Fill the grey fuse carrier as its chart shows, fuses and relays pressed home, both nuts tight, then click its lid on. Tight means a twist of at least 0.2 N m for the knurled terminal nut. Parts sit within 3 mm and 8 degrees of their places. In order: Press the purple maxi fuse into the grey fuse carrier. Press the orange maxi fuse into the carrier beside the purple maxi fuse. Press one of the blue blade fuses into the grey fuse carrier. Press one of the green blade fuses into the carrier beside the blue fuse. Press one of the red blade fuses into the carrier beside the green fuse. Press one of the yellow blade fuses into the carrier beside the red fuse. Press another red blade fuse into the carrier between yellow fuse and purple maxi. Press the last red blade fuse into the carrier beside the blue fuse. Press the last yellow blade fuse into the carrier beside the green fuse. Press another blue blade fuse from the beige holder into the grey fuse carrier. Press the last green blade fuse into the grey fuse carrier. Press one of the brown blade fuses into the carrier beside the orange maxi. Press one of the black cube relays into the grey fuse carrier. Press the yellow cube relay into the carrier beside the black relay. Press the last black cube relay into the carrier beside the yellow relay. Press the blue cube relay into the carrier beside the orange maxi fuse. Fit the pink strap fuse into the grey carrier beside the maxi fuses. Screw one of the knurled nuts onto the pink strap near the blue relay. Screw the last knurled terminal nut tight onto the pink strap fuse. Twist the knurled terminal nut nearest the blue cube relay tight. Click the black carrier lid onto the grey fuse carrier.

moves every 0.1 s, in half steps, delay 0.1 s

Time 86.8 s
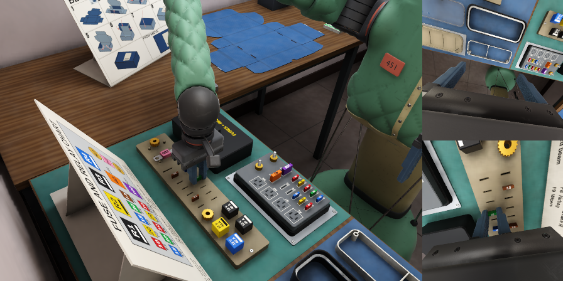C542 R495663395500600500419500441018e487562513 L586603332500600500439500579110e703574292

R543448493
R572462487e511474466
R595482482e512476451
R606494480
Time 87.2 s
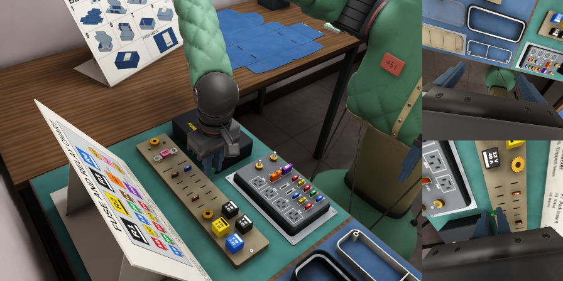C542 R507654393500600500419500441018e489556512 L586603332500600500439500579110e703574292

R607498481
R605498482
R605498482e518486431
R600500481500500500500
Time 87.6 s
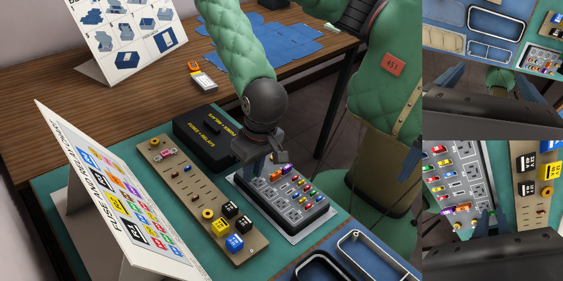C542 R530654388500600500419500441018e492552501 L586603332500600500439500579110e703574292

R591504483
R572510487
R548512494
R527512498
